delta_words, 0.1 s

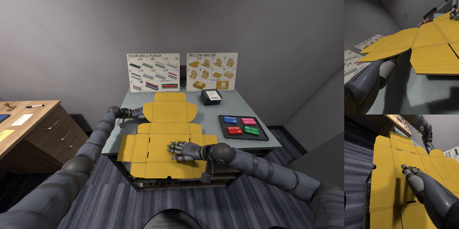R 71 571 256, -7 99 7, -85 -10 51, 32, tips 55 104 74, 27 143 97, 7 158 96, -17 150 92, -40 121 88. L -148 563 522, 41 90 17, -82 44 -35, 30, tips 55 -104 74, 27 -144 97, 5 -153 102, -18 -145 97, -40 -123 85. Base. Head -2 44. Camera 1410, 0 69 72, 100 0 0

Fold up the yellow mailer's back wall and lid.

R right 2 down 8 near 2 tipnear 2 cw 3 tipright 1 close 3t500500500i500499500m496493509r499496504l499502497 L right 19 up 29 near 15 cw 5 tipright 1 close 1t500500500i500500500m500500500r500500500l500500500
